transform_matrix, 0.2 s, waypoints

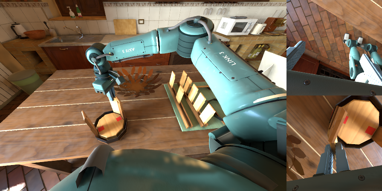R 468 -5 170, 0 0 -100, -77 64 0, 8. L 341 430 378, 0 1 -100, 1 -100 -1, 110. Base. Head -21 45. Camera 105 -29 508, 66 -26 -70, -36 -93 0
right matrix: -0.639 -0.769 -0.005 0.468 -0.769 0.639 -0.001 -0.005 0.004 0.003 -1.000 0.170; gripper: 0.008
left matrix: 1.000 0.008 -0.001 0.341 0.008 -1.000 0.005 0.430 -0.001 -0.005 -1.000 0.378; gripper: 0.110
base: 0.000 0.000 0.000
head: -0.367 0.780

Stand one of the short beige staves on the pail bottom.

right matrix: -0.647 -0.762 -0.005 0.467 -0.762 0.647 0.006 -0.004 -0.001 0.008 -1.000 0.145; gripper: 0.000
left matrix: 1.000 0.001 0.000 0.341 0.001 -1.000 0.001 0.429 0.000 -0.001 -1.000 0.378
base: 0.001 0.000 0.000
head: -0.365 0.780
